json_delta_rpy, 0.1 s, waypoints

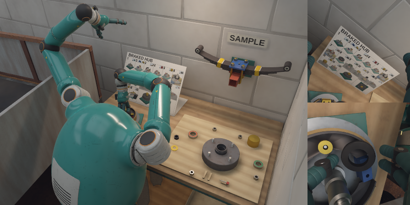R 273 170 94, -29 -32 -90, -81 -41 41, 58, tips 0 -38 146, 12 37 147, -12 37 147. L 410 352 508, 76 21 -61, 54 -72 43, 126, tips 0 75 145, 12 -74 147, -12 -74 147. Base. Camera -410 -679 1010, 58 54 -61, 66 -75 -4

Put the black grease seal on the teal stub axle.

{"right": {"position": {"x": -0.2, "y": -0.6, "z": -4.9}, "thumb": {"thumb_x": 0.0, "thumb_y": -0.3, "thumb_z": 0.0}, "index": {"index_x": 0.0, "index_y": 0.4, "index_z": 0.0}, "middle": {"middle_x": 0.0, "middle_y": 0.5, "middle_z": -0.2}}, "base": {"forward": -0.9, "left": 0.0, "turn_left": 0.0}}
